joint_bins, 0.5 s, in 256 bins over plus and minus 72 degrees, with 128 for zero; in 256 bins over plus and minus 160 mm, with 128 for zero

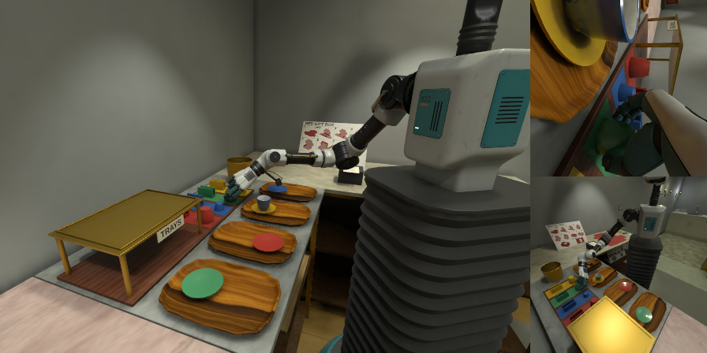R joints 4 42 92 61 -39 -84, 538 -461 33, 63 -36 -69, 50 87 1, 46, tips 14 15 124, 24 77 125, 6 75 126, -10 43 56, -22 42 51. Torso joints 378. Base. Camera 578 501 445, -18 -93 -32, -98 18 2

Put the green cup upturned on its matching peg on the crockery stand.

128 128 128 128 128 128 190 128 112 129 128 142 128 128 142 129 128 127 132 128 128 131 128 128 128 128
